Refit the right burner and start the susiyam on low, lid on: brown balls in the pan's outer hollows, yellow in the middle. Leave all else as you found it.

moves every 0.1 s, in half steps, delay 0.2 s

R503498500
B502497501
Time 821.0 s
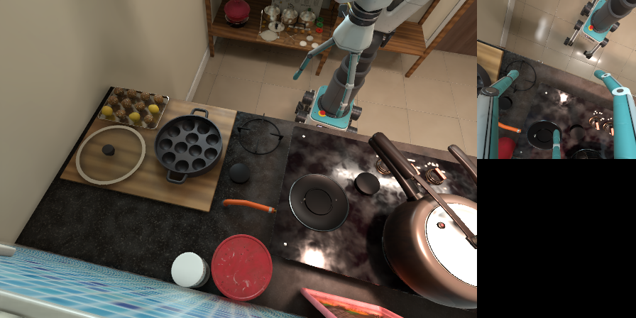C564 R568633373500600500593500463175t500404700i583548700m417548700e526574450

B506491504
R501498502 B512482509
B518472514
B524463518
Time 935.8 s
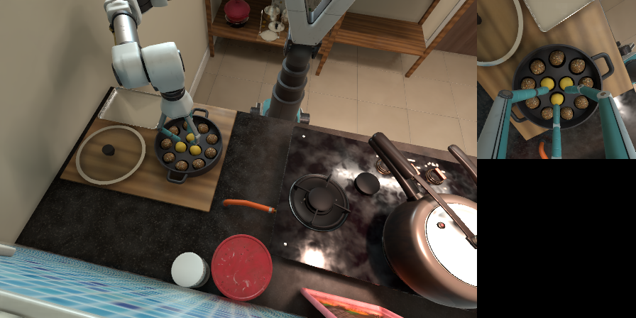C564 R464670351499600500595501530039t500474699i523513700m477513699e428605432

Rt500498501i501501500m498501500
Rt500479503i517510502m483510502
Rt500445500i547527499m453527499
Rt500430492i569540488m431540488
Rt500434482i563536480m437536480
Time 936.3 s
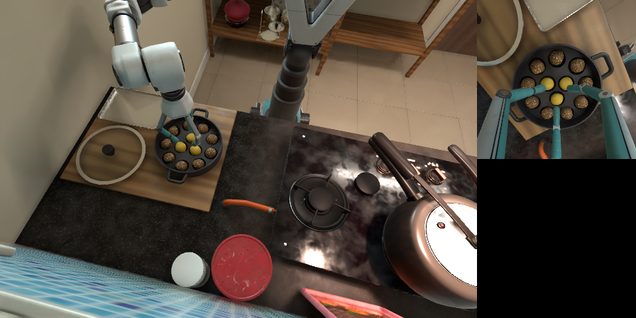C564 R464670351500600500595500530068t500459702i534520701m466520701e428605432

Rt500457483
hold
Ri504502498
Rm498501499
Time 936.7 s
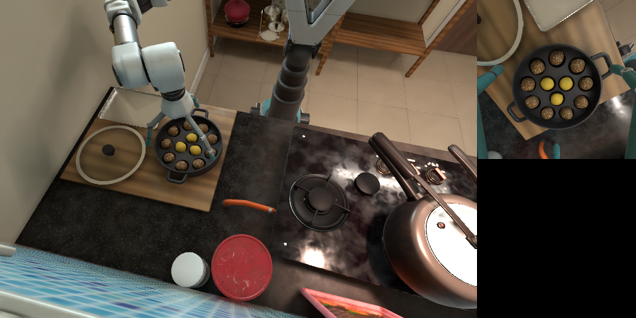C564 R464670351500600500595500530175t500378684i605561683m394561683e428605432

Rt500505502i495497502m504498502
R503498500t500511506i490494507m509495507
R503500500t500513508i489494508m511494508
R503502500t500510507i490494509m509495507
R504504502t500510507i489494509m510494508
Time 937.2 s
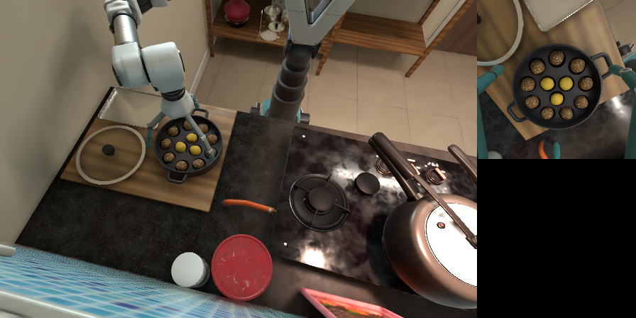C564 R464670351500600500595500530175t500384687i600558687m400558687e428605432

Rt500512508i489494508m510494508
R502504503502500499500t500507504i494497504m505497504
R501504502t500505503i496498502m505497503
R501504502t500502501
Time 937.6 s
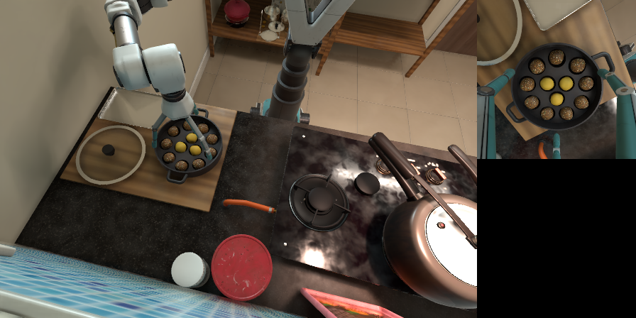C564 R464671351500600500595500530175t500400698i586550698m413550697e428605432

R503504500t500502501
R504504502
R504512502
R501520502
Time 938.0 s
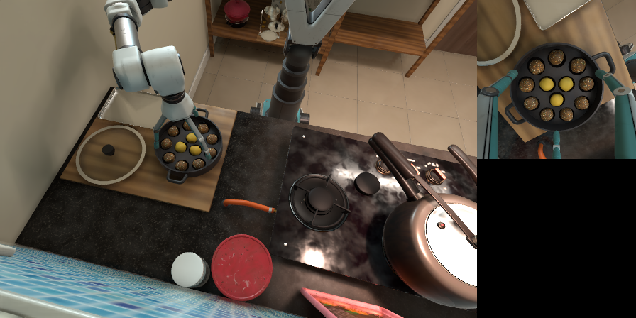C564 R464672351500600500595500530175t500402699i585549699m415549699e428606432

R501530502
R501534502
R501530502
R502524503t500497498i503501498m497502498
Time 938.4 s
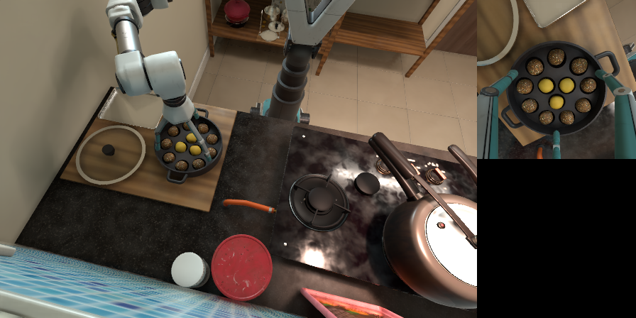C564 R464676351500600501595500530175t500402699i585549699m415549699e428607432

R503514500t500491495i508504495m492505495
Rt500486491i512507491m488507491
R503502500t500485489i512507490m488507490
Rt500483488i512508490m485509489
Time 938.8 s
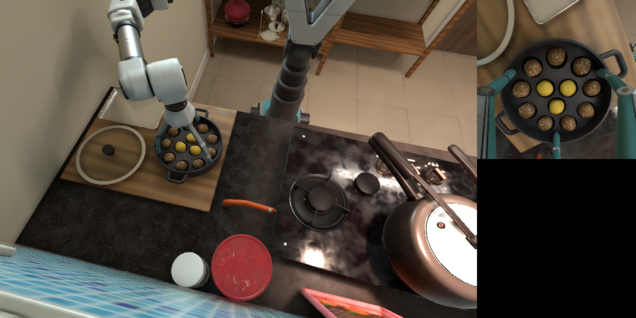C564 R464680351500600501595500530175t500398696i589551696m412551696e428608432

Rt500481488i515509490m483511488
R501496502498500501500t500478488i517511489m481513487
Rt500476488i520513488m478515486
Rt500474487i522515487m476517485
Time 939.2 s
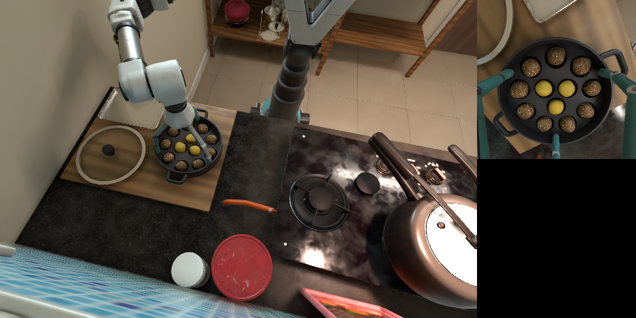C564 R464681351501600501595499530175t500397691i589549692m413549692e428608432

Rt500482492i515511492m483513491
Rt500491497i506506497m492507496
Rt500492498i505505498m493506497
R504490502t500493498m494506498
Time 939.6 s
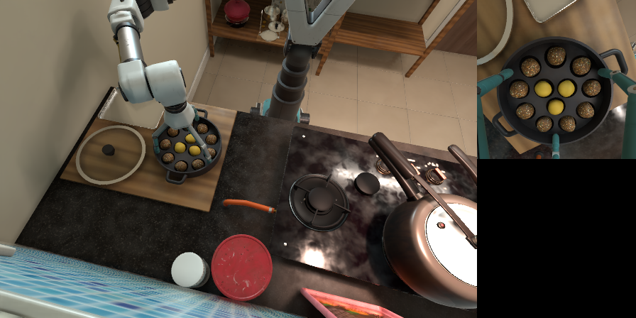C564 R464681351501600501595499530175t500396691i588549692m413548692e428608432

R504484502m493506498
R504476502t500492497i507506497m492506497
R504472502i509507496m491506496
R503474500t500491496m490506495
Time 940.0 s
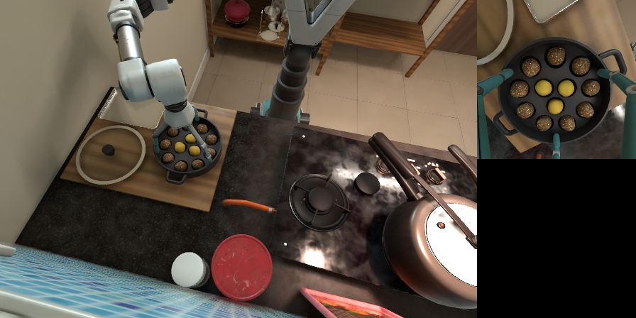C564 R464680351501600500595499530175t500396692i587549693m413550693e428608433

R501482502i509507495
R501488502t500491496i509507495m490505495
R504494502t500495498i509506496m491505496
Ri504502498m496502498
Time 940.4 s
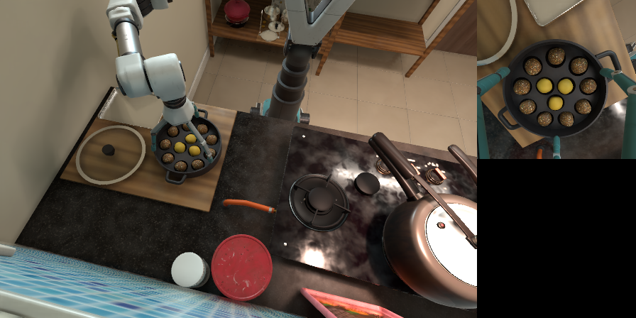C564 R464676351501600500595499530175t500388688i594554690m406555690e428607433

Rt500499499
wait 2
R501494502t500503503i497498503m503498503
R500488500t500509507i492495507m508495507
R498484501t500511508i490494508m511494508
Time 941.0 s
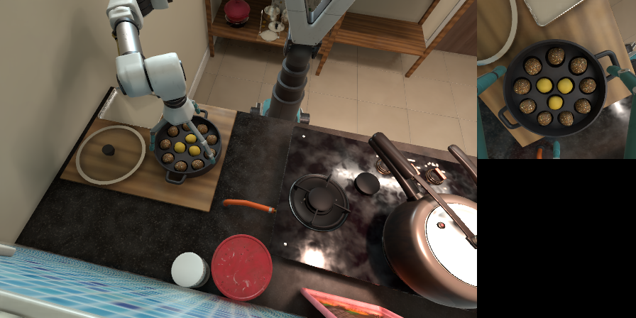C564 R464676351500600500595500530175t500385687i600558687m400558687e428607432

R498484501t500512508i490494508m511494508
R498486501t500503501i497498502m504498502
R500488500t500515505i480489507m519489507
R502488499t500504502i497498502m502499502
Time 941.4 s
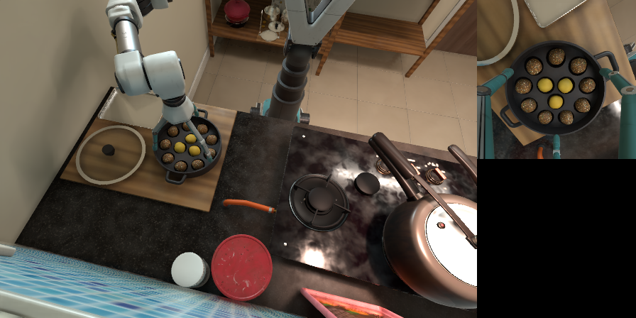C564 R463674351500600500595499530175t500399697i589551696m412551696e428607433

Rt500499501i501501501m499501501
Rt500499500i503502499m497502499
R501496502t500499500i501501500m499501500
hold
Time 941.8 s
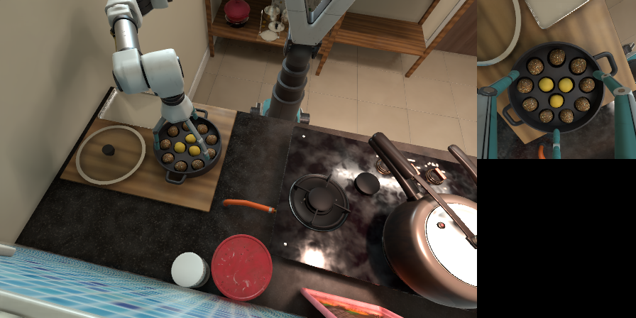C564 R463673351501600500595499530175t500403699i583548699m417548699e428606432

hold
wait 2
R501512502
R501526502
R501536502
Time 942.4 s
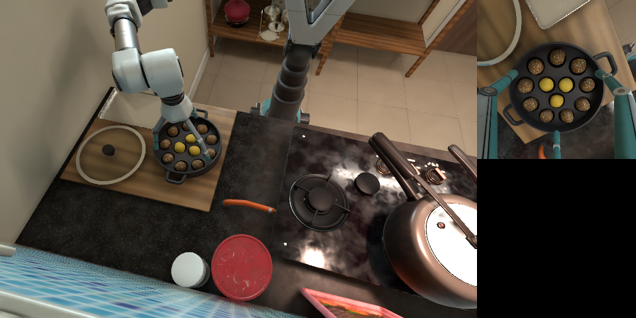C564 R463673351500600500595500530175t500402699i584549699m416549699e428606432

R501536502t500497498i503501498m497501498
R501526502t500492495i508504495m492504495
Rt500487492i512507491m488507491
Rt500484489i513507490m488507490
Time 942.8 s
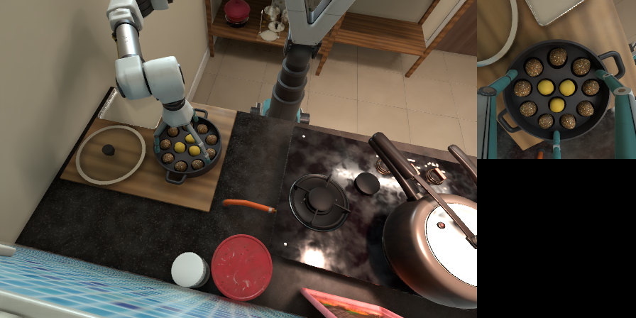C564 R463679351500600500595500530175t500400697i586549698m414550698e428608433

R501502502t500482488i512507490m486508489
Rt500479488i514509490m484510489
R501498502500500503500t500477488i517511490m481513488
Rt500476488i519513489m479515487
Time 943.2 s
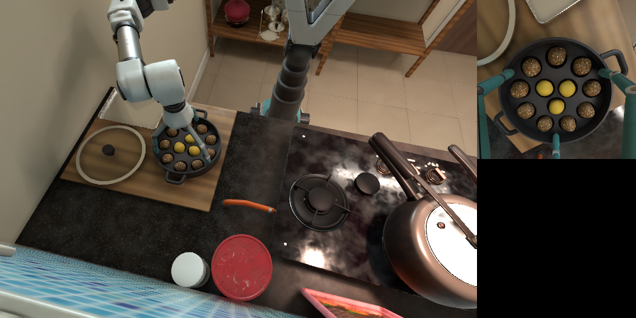C564 R463680351501600500595499531175t500397691i588550692m412548693e428608433

Rt500474486i522515487m476517485
R504496502t500473486i524516486m474519484
Rt500471485i526518484m472521482
Rt500470485i528520482m469523480
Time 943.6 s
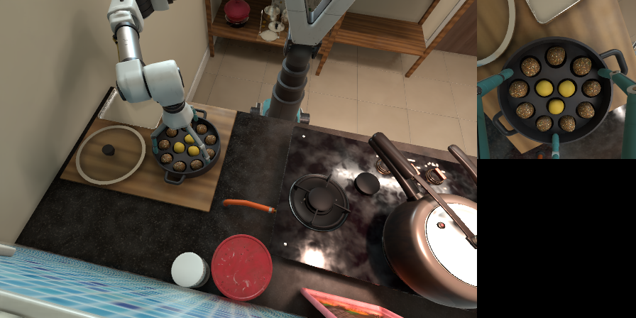C564 R463680351501600501595498530175t500396691i588549692m413547692e428608433

Rt500469484i530521480m467525478
Ri532523478m465527476
Ri534525477m463529474
Rt500469484i536526475m461530472
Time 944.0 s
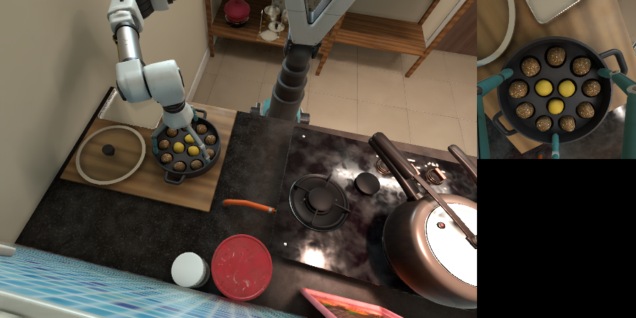C564 R463680351501600501595499530175t500396691i588549692m413547692e428608433

Ri538527473m460530471
Ri539527472m460530470
Ri540527471m459531469
Ri541527469m458531468
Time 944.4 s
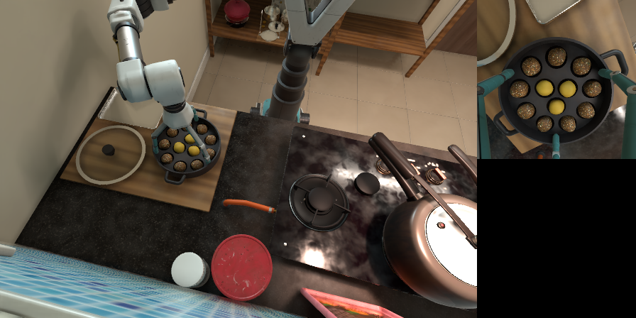C564 R463680351500600500595499530175t500398692i589551692m413549692e428608433

Ri541528468
hold
hold
Rm457529468
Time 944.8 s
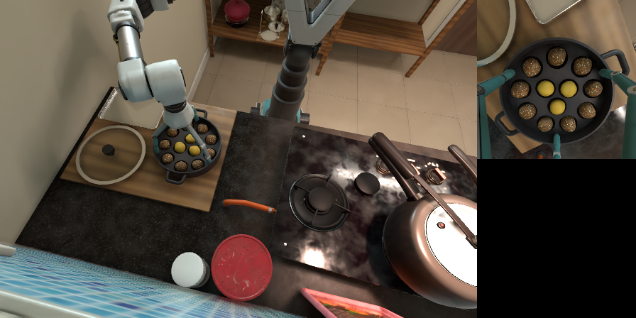C564 R463680351500600500595500530175t500399693i589552692m413551692e428608433

hold
hold
hold
R501494502i542526469m457528468
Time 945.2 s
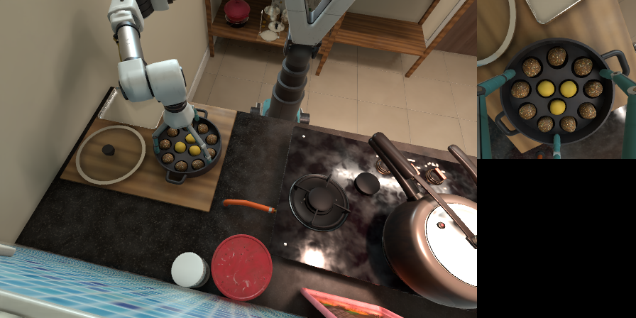C564 R463680351500600500595500531175t500400693i589553692m413551692e428608433

R501492502498500501500
R501490502i542525468
R502488503
R504486502
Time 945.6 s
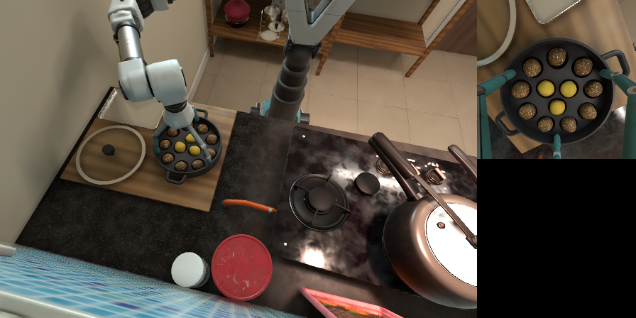C564 R463680351500600500595500531175t500400694i589553692m413552692e428608433

R504484502m457527468
Ri542524469
R504484502
Rm457526468
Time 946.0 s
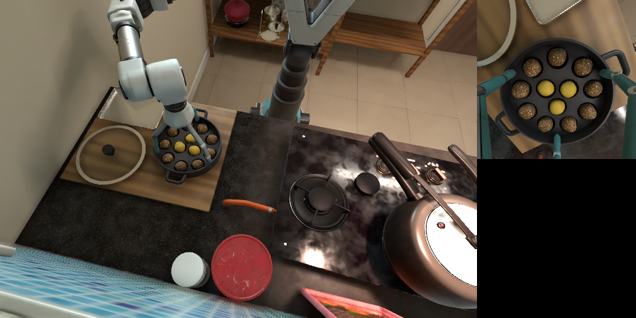C564 R463680351499600500595501530175t500400693i589553692m413552692e428608433

hold
Ri543524468m456526468
hold
R503488500
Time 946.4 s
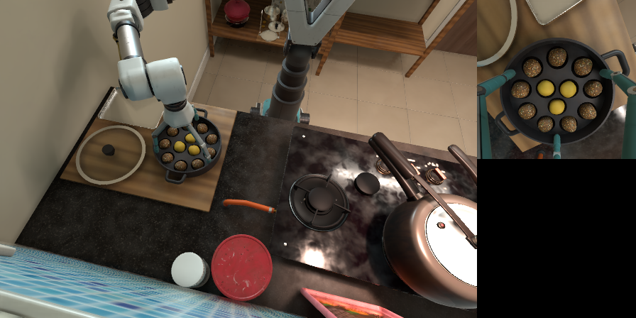C564 R463680351499600499595501530175t500400693i589552692m413551692e428608433

R503484500
R504480502
R504478502i543524468m456526468
R502478503
Ri543523468
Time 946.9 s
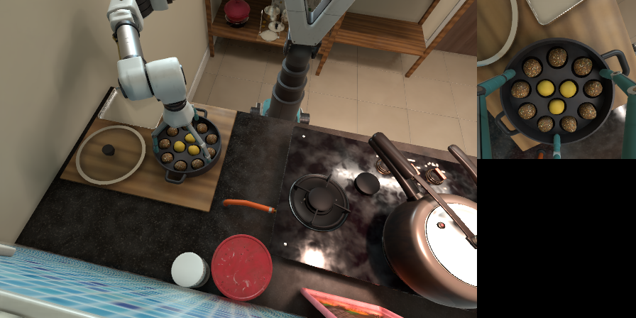C564 R463679351499600499595501531175t500400693i589552692m413551692e428608433

hold
Rm456525468
R504490502
Rm456526468
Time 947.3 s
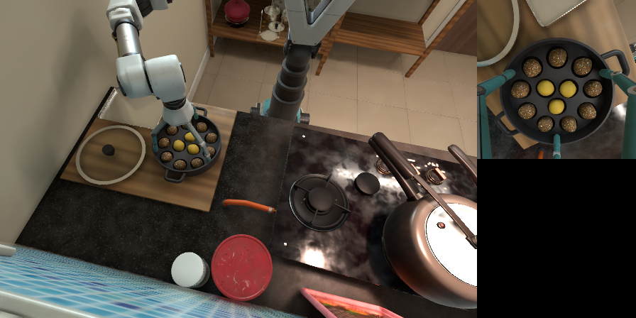C564 R463677351499600499595501531175t500399693i589552692m413551692e428608433

R504488502
R504480502
R504466502
R504442502
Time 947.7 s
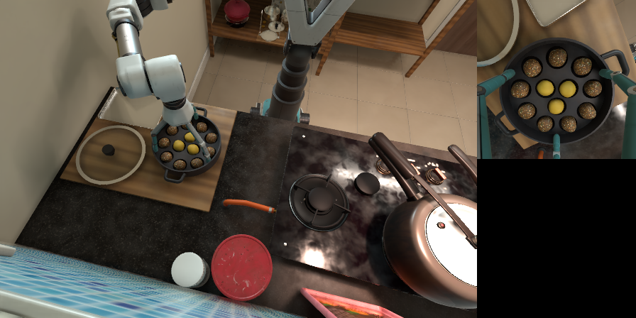C564 R463677351499600499595501531175t500399693i589552692m413551692e428608433

R504422502
R510400500
R518390497m456526468e507468478
R537394486
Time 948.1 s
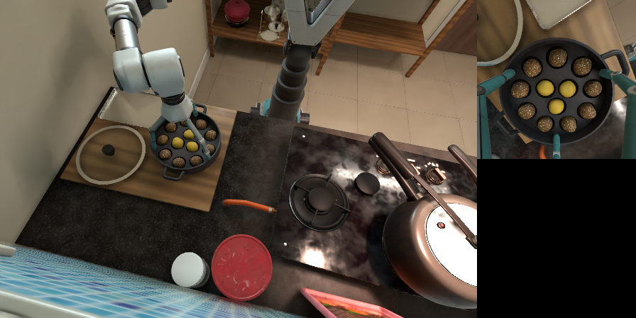C564 R463670351499600499595501530175t500399693i589552692m413551692e428605432

R557410477i544523468
R587436463
R607458451
R626476442
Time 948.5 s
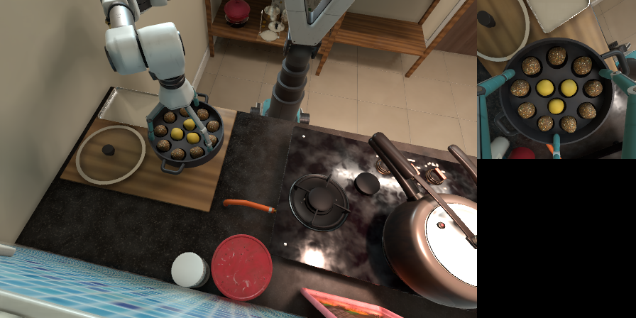C564 R468655348499600499595501530175t500399693i589551692m413550692e430601424

R634484439
R636488440500500500500
R636488440
R636488440
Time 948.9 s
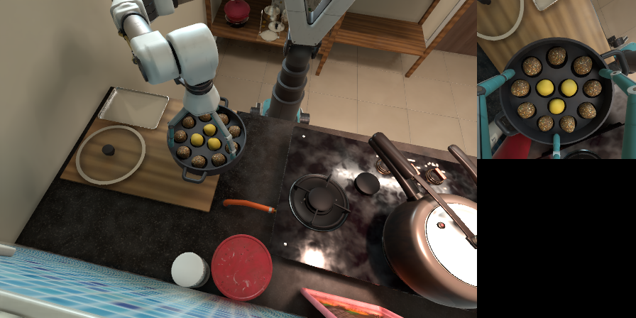C564 R485652340499600500595501530175t500399693i589551692m413550692e437601411

R637488437
R638490439e594488411
R638490439
R636488440
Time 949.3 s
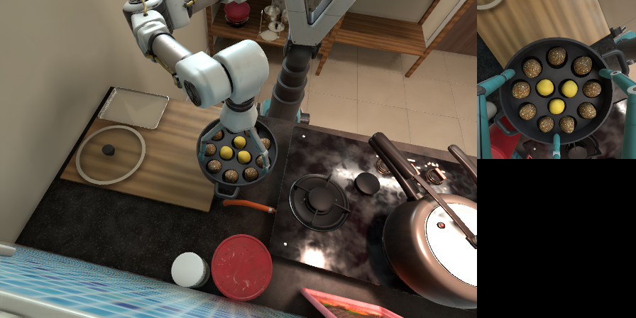C564 R509652328499600500595501530175t500399693i589551692m413550692e455600390

R635488438
R635488438
R634490439
R629490443
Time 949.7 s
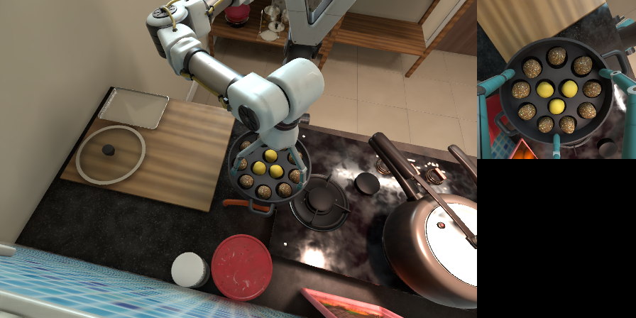C564 R528652318499600500595501530175t500399693i589551692m413550692e468598380

R620488449
R605488455
R588488462
R570492470
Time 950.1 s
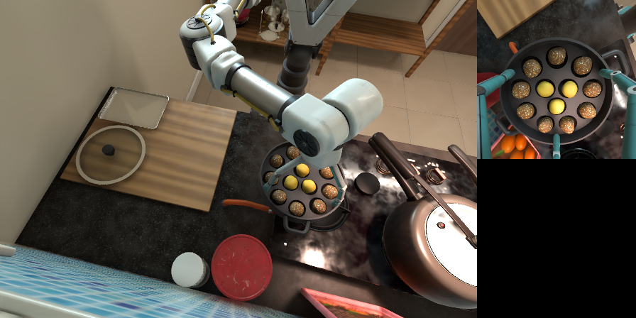C564 R551652307499600501595501530175t500399693i589551692m413550692e493596369

R554498479499500498500
R535508487
R519518496
R508522501
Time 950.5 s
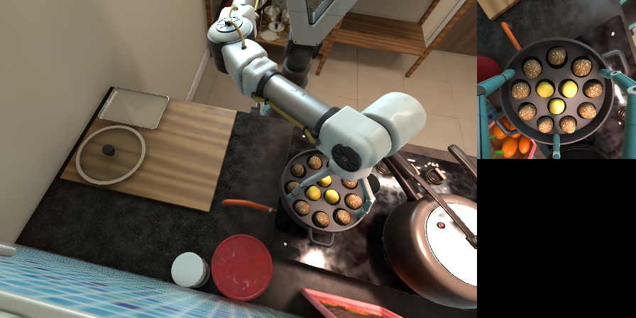C564 R562652301499600500595501530175t500399693i589551692m413550692e504595366

R502518503t500480492i527514485m472517484
R502508503t500493500i509505499m489506498
R502500503t500500503i502501503m496503502
Rt500499501i498499504m500500503
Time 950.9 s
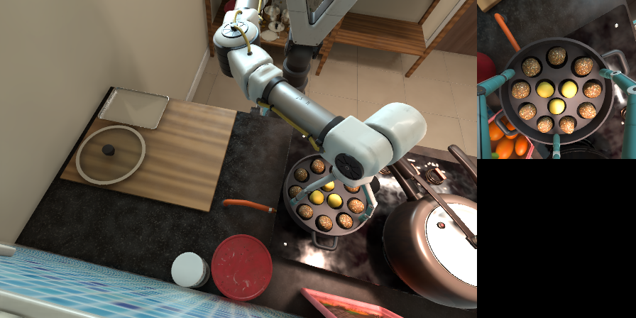C564 R564657301500600500595500530175t500398694i589551692m413550693e504597366

Rt500502502i499500502m499501501
Ri497499502m502499502
Rt500513504i482490506m516491506
Rt500529507i462478509m537478509
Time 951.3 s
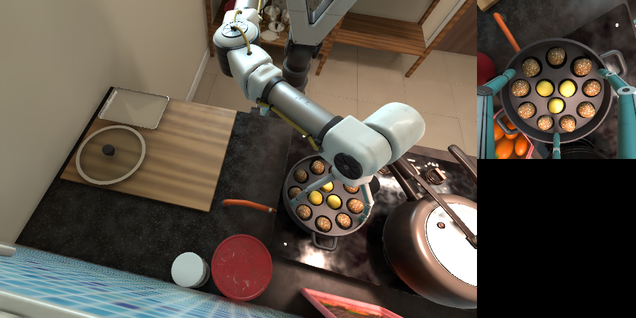C564 R564657301500600500595500530175t500399697i588551697m412551696e504597366

Rt500497499i504502499m497502499
Ri517510495m485509495
Rt500481495i520513493m482512494
Rt500496499i506504498m494504498
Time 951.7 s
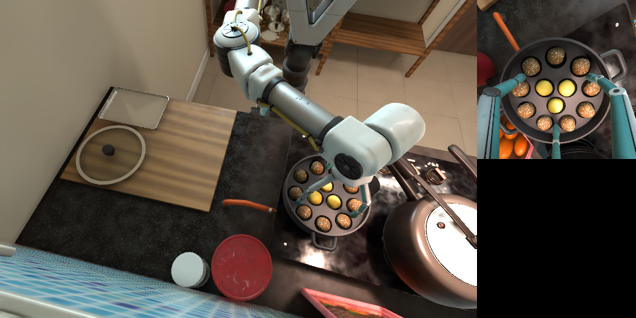C564 R564657301500600500595500531152t500417702i570539703m428540702e504597366

Ri500501500m499500500
R502488503i498499501m502499501
R501474502
R495452503i499499500
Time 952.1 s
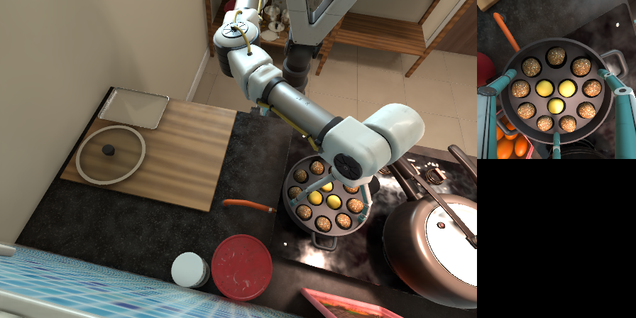C564 R564657301500600500595500530175t500400698i587551698m413550698e504597366

R485434506
R459436515t500506502i494496502m506496502
R423454523t500512502i490494502m511493502
R392474531t500511501m510494501
